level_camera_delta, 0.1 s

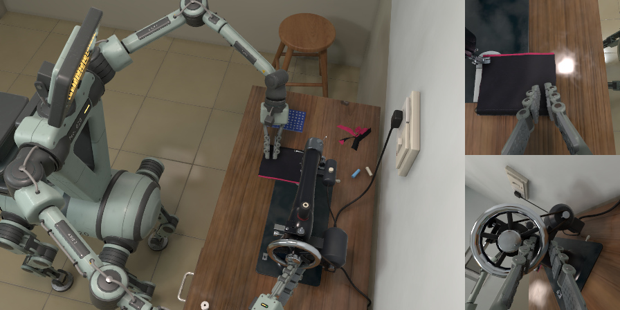R 161 1099 475, 55 -3 84, 29 95 -15, 28. L 126 1194 906, -2 91 -42, -100 0 6, 12. Camera 1978, 0 80 60, 100 0 0

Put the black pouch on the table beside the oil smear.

R498500496500500500501 L495503501500500500500
